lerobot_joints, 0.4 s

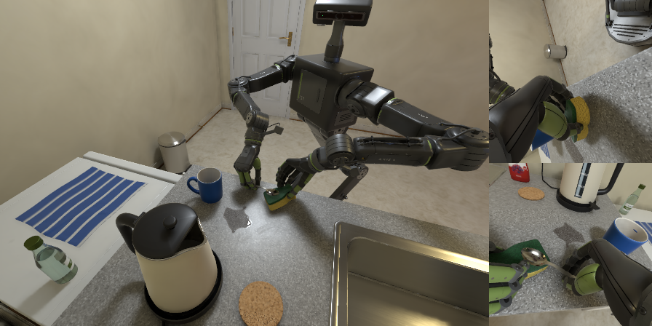R joints 81 -4 -89 79 -126 56 -104, 473 234 26, -14 34 -93, 92 38 0, 6, tips 15 36 124, 24 56 125, 7 57 124, -10 42 57, -22 41 52. L joints -34 91 30 122 109 -54 -96, 395 313 44, 59 4 -81, 27 93 24, 34, tips 15 -18 125, 21 -68 126, 4 -66 126, -13 -59 121, -27 -60 109. Torso joints 405. Camera 738 718 559, -33 -71 -62, -91 42 0
{"right_j1.pos": 81.4, "right_j2.pos": -4.2, "right_j3.pos": -88.9, "right_j4.pos": 78.6, "right_j5.pos": -125.6, "right_j6.pos": 56.0, "right_j7.pos": -104.0, "right_grip.pos": 6, "right_thumb_x.pos": 15.4, "right_thumb_y.pos": 35.8, "right_thumb_z.pos": 124.0, "right_index_x.pos": 23.6, "right_index_y.pos": 55.8, "right_index_z.pos": 124.8, "right_middle_x.pos": 6.7, "right_middle_y.pos": 57.3, "right_middle_z.pos": 124.4, "right_ring_x.pos": -10.1, "right_ring_y.pos": 42.3, "right_ring_z.pos": 56.6, "right_little_x.pos": -21.6, "right_little_y.pos": 41.4, "right_little_z.pos": 51.5, "left_j1.pos": -33.6, "left_j2.pos": 90.6, "left_j3.pos": 29.7, "left_j4.pos": 122.3, "left_j5.pos": 108.8, "left_j6.pos": -53.6, "left_j7.pos": -96.0, "left_grip.pos": 36, "left_thumb_x.pos": 15.2, "left_thumb_y.pos": -17.7, "left_thumb_z.pos": 124.7, "left_index_x.pos": 21.4, "left_index_y.pos": -68.0, "left_index_z.pos": 125.8, "left_middle_x.pos": 3.8, "left_middle_y.pos": -66.4, "left_middle_z.pos": 125.9, "left_ring_x.pos": -12.6, "left_ring_y.pos": -58.6, "left_ring_z.pos": 121.5, "left_little_x.pos": -27.5, "left_little_y.pos": -60.2, "left_little_z.pos": 109.1, "t1.pos": 404.9}

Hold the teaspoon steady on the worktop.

{"right_j1.pos": 81.3, "right_j2.pos": -4.2, "right_j3.pos": -89.0, "right_j4.pos": 78.5, "right_j5.pos": -125.7, "right_j6.pos": 55.9, "right_j7.pos": -103.9, "right_grip.pos": 0, "right_thumb_x.pos": 16.1, "right_thumb_y.pos": 42.8, "right_thumb_z.pos": 122.0, "right_index_x.pos": 23.0, "right_index_y.pos": 52.7, "right_index_z.pos": 123.8, "right_middle_x.pos": 6.4, "right_middle_y.pos": 54.0, "right_middle_z.pos": 123.0, "right_ring_x.pos": -10.6, "right_ring_y.pos": 41.8, "right_ring_z.pos": 57.1, "right_little_x.pos": -21.1, "right_little_y.pos": 40.9, "right_little_z.pos": 51.8, "left_j1.pos": -32.2, "left_j2.pos": 86.3, "left_j3.pos": 31.0, "left_j4.pos": 122.7, "left_j5.pos": 107.4, "left_j6.pos": -58.1, "left_j7.pos": -96.4, "left_grip.pos": 20, "left_thumb_x.pos": 15.4, "left_thumb_y.pos": -25.8, "left_thumb_z.pos": 123.6, "left_index_x.pos": 21.1, "left_index_y.pos": -63.2, "left_index_z.pos": 124.8, "left_middle_x.pos": 3.9, "left_middle_y.pos": -62.6, "left_middle_z.pos": 124.7, "left_ring_x.pos": -12.6, "left_ring_y.pos": -58.7, "left_ring_z.pos": 121.5, "left_little_x.pos": -27.0, "left_little_y.pos": -61.0, "left_little_z.pos": 109.2, "t1.pos": 404.9}
